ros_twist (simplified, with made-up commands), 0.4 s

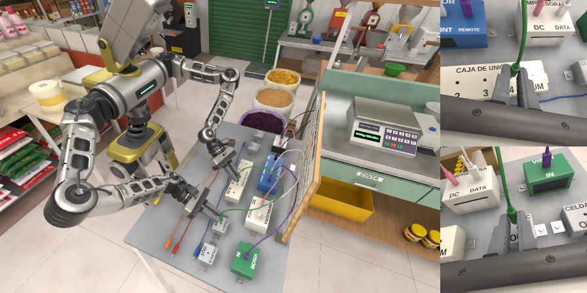R 501 -220 72, 87 0 -49, 0 -100 0, 12. L 501 -35 81, 72 -22 -66, -29 -96 0, 11. Base. Camera 638 -545 747, -28 67 -69, 92 39 1

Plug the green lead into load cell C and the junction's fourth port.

right_twist: {linear: {x: 0.001, y: -0.003, z: -0.021}, angular: {x: 0.00, y: 0.05, z: 0.00}}
right_gripper: {position: 0.000}
left_twist: {linear: {x: 0.001, y: 0.001, z: -0.020}, angular: {x: 0.00, y: 0.00, z: 0.00}}
left_gripper: {position: 0.000}
cmd_vel: {linear: {x: 0.000, y: 0.000}, angular: {z: 0.000}}
